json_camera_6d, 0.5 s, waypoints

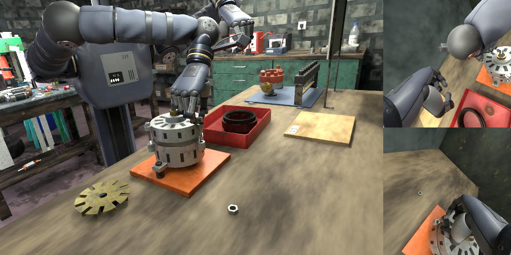R 17 -12 567, 10 92 37, -46 37 -81, 1, tips 17 35 106, 19 57 108, 6 44 68, -10 42 60, -21 40 55. L 119 -207 680, 10 93 37, -39 -30 87, 6, tips 18 -32 106, 18 -62 108, 7 -44 74, -10 -40 66, -21 -39 60. Camera 345, -9 -92 -37
{"right": {"position": [0.017, -0.012, 0.567], "rotation": [0.883, 0.087, -0.462, -0.459, 0.373, -0.806], "gripper": 0.001, "thumb": [0.017, 0.035, 0.106], "index": [0.019, 0.057, 0.108], "middle": [0.006, 0.044, 0.068], "ring": [-0.010, 0.042, 0.060], "little": [-0.021, 0.040, 0.055]}, "left": {"position": [0.119, -0.207, 0.680], "rotation": [-0.915, 0.227, -0.332, -0.391, -0.302, 0.869], "gripper": 0.006, "thumb": [0.018, -0.032, 0.106], "index": [0.018, -0.062, 0.108], "middle": [0.007, -0.044, 0.074], "ring": [-0.010, -0.040, 0.066], "little": [-0.021, -0.039, 0.060]}}

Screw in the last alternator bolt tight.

{"right": {"position": [0.017, -0.012, 0.569], "rotation": [0.829, 0.133, -0.544, -0.552, 0.358, -0.753], "gripper": 0.000, "thumb": [0.017, 0.037, 0.105], "index": [0.019, 0.054, 0.106], "middle": [0.006, 0.044, 0.068], "ring": [-0.010, 0.042, 0.059], "little": [-0.022, 0.040, 0.054]}, "left": {"position": [0.119, -0.207, 0.680], "rotation": [-0.915, 0.227, -0.333, -0.391, -0.302, 0.869], "gripper": 0.006, "thumb": [0.018, -0.032, 0.107], "index": [0.018, -0.062, 0.108], "middle": [0.007, -0.044, 0.073], "ring": [-0.010, -0.040, 0.066], "little": [-0.021, -0.039, 0.060]}}
